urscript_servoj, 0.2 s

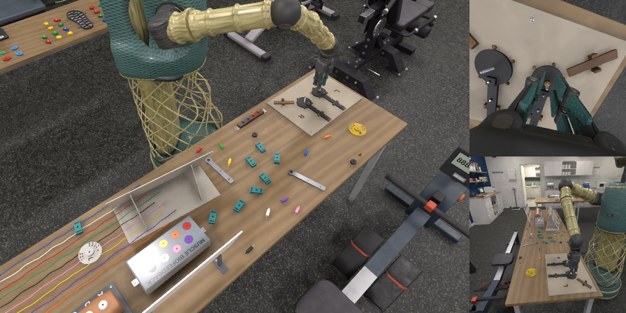R joints 111 10 39 86 -58 -49 -84, 805 0 78, 0 0 -100, 66 75 0, 22. Torso joints 688. Base. Camera 532 -1453 1232, -8 61 -79, 99 14 0
servoj([1.9325, 0.1687, 0.6864, 1.5027, -1.0182, -0.8480, -1.4646])
rq_move(204)
set_torso([0.688])
set_base([0.000, 0.000, 0.0000])

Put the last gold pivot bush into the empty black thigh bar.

servoj([1.9597, 0.2102, 0.7019, 1.5036, -1.0087, -0.8891, -1.4945])
rq_move(186)
set_torso([0.687])
set_base([0.000, 0.000, 0.0003])
